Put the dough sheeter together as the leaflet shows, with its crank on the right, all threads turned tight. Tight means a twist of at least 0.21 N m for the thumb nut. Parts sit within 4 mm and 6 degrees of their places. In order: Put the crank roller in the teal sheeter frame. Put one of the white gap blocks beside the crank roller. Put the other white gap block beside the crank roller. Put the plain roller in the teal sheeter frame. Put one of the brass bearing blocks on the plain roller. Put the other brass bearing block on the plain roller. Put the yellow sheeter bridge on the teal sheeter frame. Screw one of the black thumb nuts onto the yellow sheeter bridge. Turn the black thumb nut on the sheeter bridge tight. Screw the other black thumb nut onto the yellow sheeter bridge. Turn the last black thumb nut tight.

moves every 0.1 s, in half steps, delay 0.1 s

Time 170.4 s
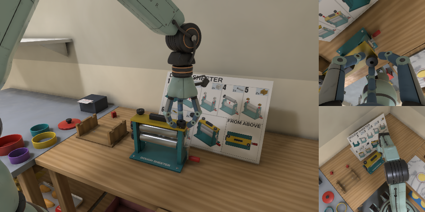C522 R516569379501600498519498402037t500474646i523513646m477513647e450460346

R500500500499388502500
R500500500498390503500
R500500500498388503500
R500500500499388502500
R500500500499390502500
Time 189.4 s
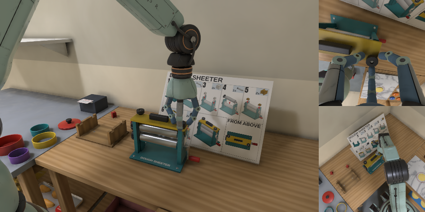C522 R516569379501600498581498441038t500473647i523513646m477513646e450460347

R500500500498394503500
R500500500499394502500
R500500500499394502500
R500500500499394502500
R500500500499394502500
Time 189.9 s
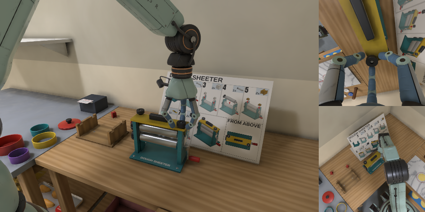C522 R516569379501600498589500545038t500473647i523513646m477514646e450460347

R500500500499394502500
R500500500498394503500t500505500i497498500m503498500
R500500500498394503500
R500500500499400502500t500505500i497498500m503498500
R500500500500438500500t500505500i496498500m503498500
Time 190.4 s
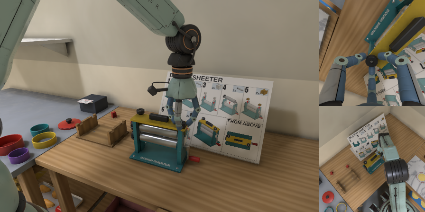C522 R516569379501600498513502599031t500477647i520512646m480512646e451460347

Rm503498501
R500500500500498500500t500500499i496498500m504498500
Rt500505498i496497498m505497498
R502500501500506500500t500513494i487492493m514492492
R500500500500542500500t500521490i478487486m523486485
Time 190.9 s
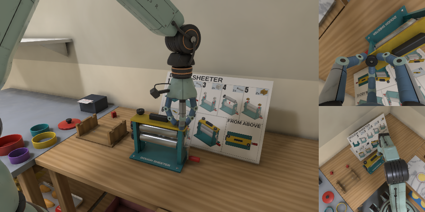C522 R516569379501600498504502600026t500479647i518510646m481511647e450460347

R500500500501578498500t500524487i473485482m527484482
R500500500501594498500
R500498500501598498500
R500498500501600498500m525483482
R500498500501600498500
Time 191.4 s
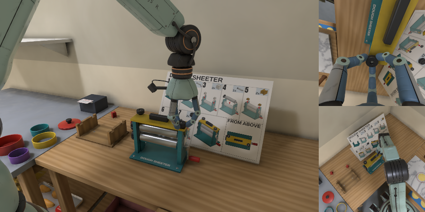C522 R516570379501600498578501563023t500481646i517509646m483511646e451460347

R500498500501598498500
R500498500501598498500
R500498500501598498500
R500498500501596498500
R500498500501580498500
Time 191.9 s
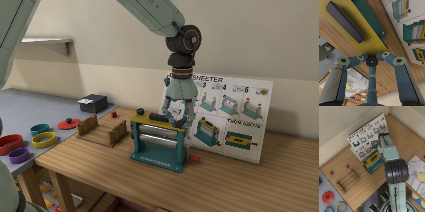C522 R516570379500600498597499476023t500481646i517509646m483511646e451460347

R500498500501562498500
R500498500499554497500i472487482m524481482
R500498500499550497500
R500498500501550498500
R500498500501550498500
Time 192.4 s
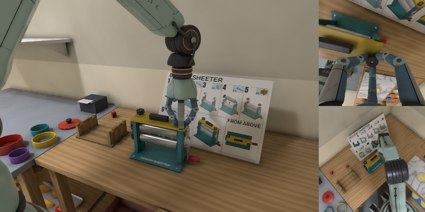C522 R516570379501600498572498431023t500481646i518508646m484512646e451460347

R500498500500538500500
R500498500500524500500t500522489i471489482m523479482
R500498500500520500500
R500500500500500500500i470491482m521477482
hold
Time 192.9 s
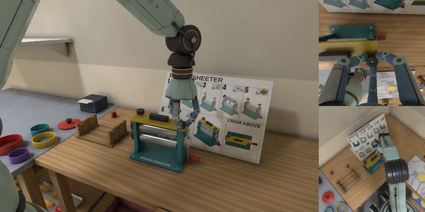C522 R516570379501600499558499418023t500481646i519508646m485513645e451460347

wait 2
Ri470491482m521476482
hold
R500500500500518500500
R500500500500544500500t501522489i469492482m520475482
R500500500500542500500
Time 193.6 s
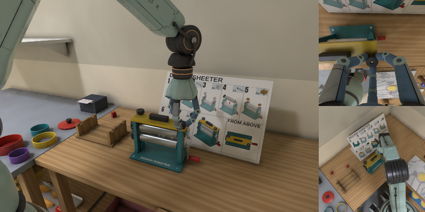C522 R516570379500600499547499411023t500481646i518508646m485513645e451460347

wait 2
Rt501520490i471490483m521478483
Rt500509496i487496494m509488494
Rt500499500i500501500m499500500
Rt500498500i502502500m497501500
Rt500496500i503503500m496501500
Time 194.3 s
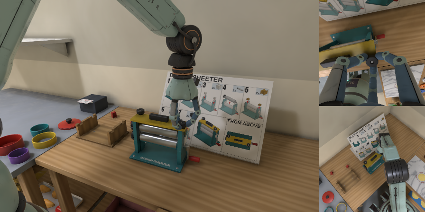C522 R516570379500600499540499408027t500479646i520508646m484514646e451460347

Rt500496500m496501500
Ri502502500
Rt500498500i501502500m498500500
Rt500498500i501502500m498499500
Ri501502500m498498500
Ri500502501m498499501
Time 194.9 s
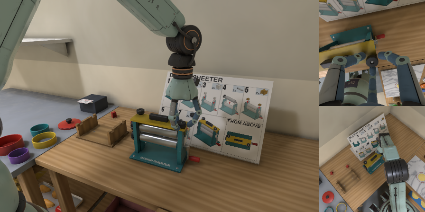C522 R516570379500600499539499408037t500474646i523512646m478514646e451460347

hold
hold
R500484500
R498466499501500498500t500497500i502501500m498501500
R495462497503500495500
R493466496506500490500t500495500i504503500m496502500
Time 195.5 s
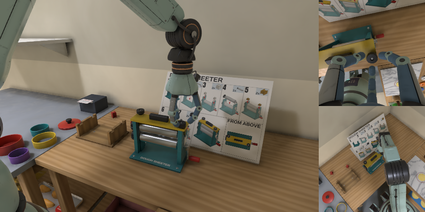C522 R515564379502600500539499408040t500471646i524514647m476515647e448458345

R491470495507500488500i503502500
R490472494508500486500t500495500i505503500m495502500
R490472494508500486500t500497500
R490472494510500487500t500495500i505503500m495502500
R490474494511500486500
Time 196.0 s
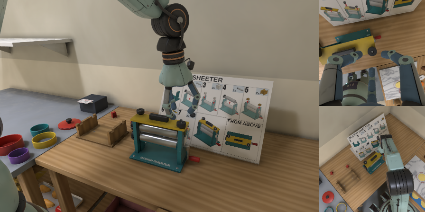C522 R513556378514599508539502408053t500465646i530517647m470517647e437452339

R490474494509500485500t500495500i504502500m495503500
R490474494508500486500
R491476495510500487500t500495500i504502500m495503500
R491476495510500487500
R490474494508500486500t500496500i504503500m496502500
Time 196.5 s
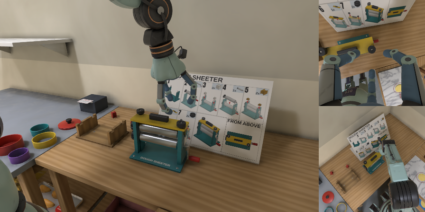C522 R511550376528595517539505408066t500458646i535520647m464521647e426449332

R491476495507500488500
R493480496506498490500t500497500i503502500m498501500
R495486497505498491500
R497490498503500495500m499501500
hold
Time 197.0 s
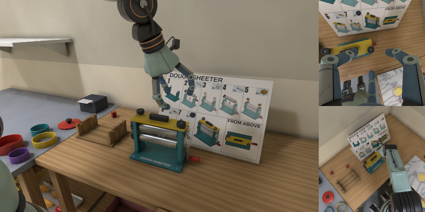C522 R509544375536591522540506409073t500455646i538523647m462522647e418447328

R500498500501500498500
hold
hold
hold
hold
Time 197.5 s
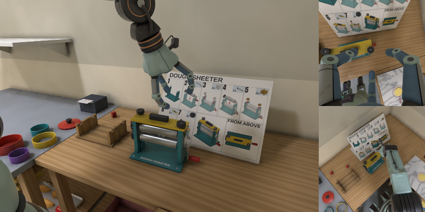C522 R509544375537590522540506409074t500455646i538523647m461522647e418447328

hold
hold
hold
hold
hold
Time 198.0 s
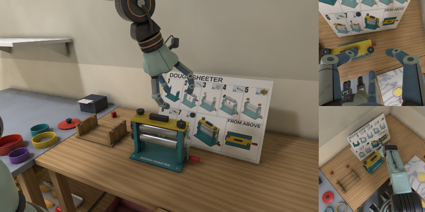C522 R509544375537590522540506409074t500455646i538523647m461522647e418447328

done
